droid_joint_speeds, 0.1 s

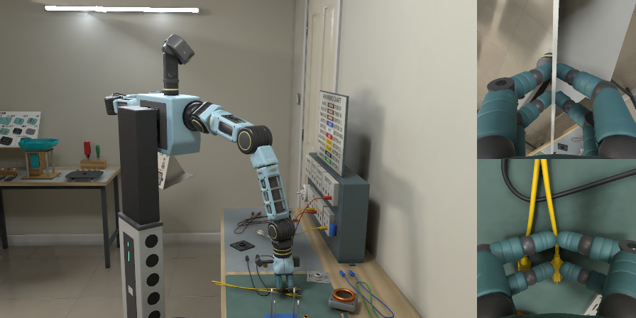R joints 36 85 -127 64 12 19 29, 99 -656 -6, 6 -5 -100, 61 79 0, 0, tips 19 -7 109, 19 8 109, -19 10 108, -19 -10 108. L joints 93 111 -85 113 -87 112 2, 246 519 360, -25 0 -97, 97 0 -25, 0, tips 19 4 129, 19 -9 129, -19 -9 130, -19 3 129. Torso joints 844. Base. Camera -796 -1581 713, 59 78 -21, 80 -60 1

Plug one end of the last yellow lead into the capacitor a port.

[0.36, 0.45, 0.01, 0.43, -1.03, -0.09, 0.69, 1.00, 0.000, 0.000, 0.000, 0.000, 0.000, 0.000, 0.000, 0.000, 0.000, 0.000, 0.000, 0.000, 0.00, 0.01, 0.00, -0.01, 0.00, -0.01, -0.02, 1.00, 0.000, 0.000, 0.000, 0.000, 0.000, 0.000, 0.000, 0.000, 0.000, 0.000, 0.000, 0.000, 0.000, 0.000, 0.000, 0.00]
